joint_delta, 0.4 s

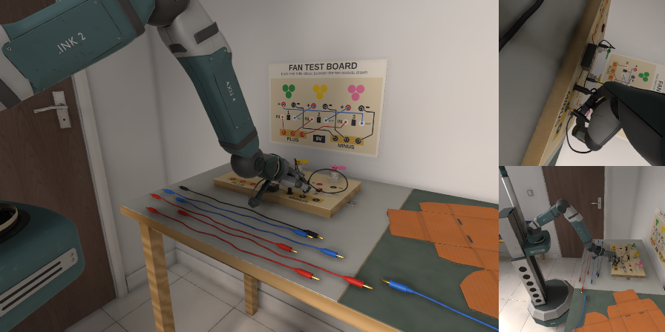R joints 27 52 104 -43 -70, 646 -327 53, 33 -80 -50, 93 37 1, 0, tips 17 37 106, 19 56 108, 7 45 62. Torso joints 597. Base. Camera -124 -415 364, 90 30 -31, 31 -95 -3

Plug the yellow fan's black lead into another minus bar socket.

R494500513481497500t502514493i503487492m500500500 B500500500
